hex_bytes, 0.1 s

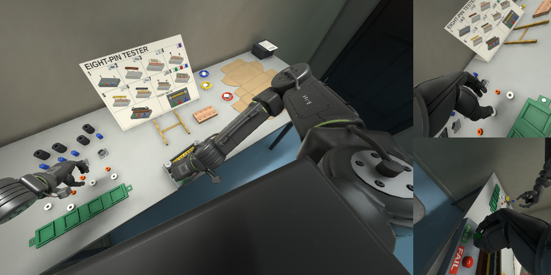R -91 573 175, -12 96 26, -90 1 -44, 10, tips 13 29 104, 20 52 105, 5 51 105, -8 36 47, -18 35 43. L -415 502 144, 0 100 0, 21 0 -98, 28, tips 13 -19 104, 20 -60 105, 5 -60 106, -8 -34 55, -18 -33 50. Base. Camera 1437, 0 86 51, 100 0 0

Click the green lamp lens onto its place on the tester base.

7FA8058017ED7FC7FFFFF7F67D481880381080B80081C810800800800800800800800800800800800800A64800800800800800800800800800800800800800800800800800800
